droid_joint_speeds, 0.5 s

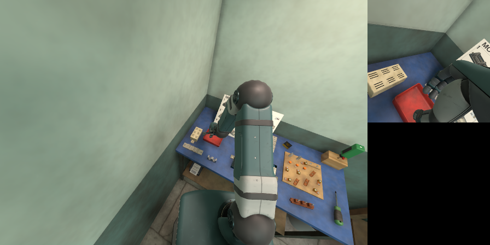R joints -3 48 119 -25 7, 574 43 153, 3 8 -100, 100 -5 2, 32, tips 15 23 124, 21 70 125, 4 71 125. Torso joints 811. Base. Camera 14 180 956, 62 6 -78, 9 -100 0

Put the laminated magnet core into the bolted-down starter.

[0.07, 0.02, 0.73, -0.82, 0.58, 0.66, 0.000, 0.000, 0.000, 0.000, 0.000, 0.000, 0.000, 0.000, 0.000, 0.000, 0.000, 0.000, 0.000]
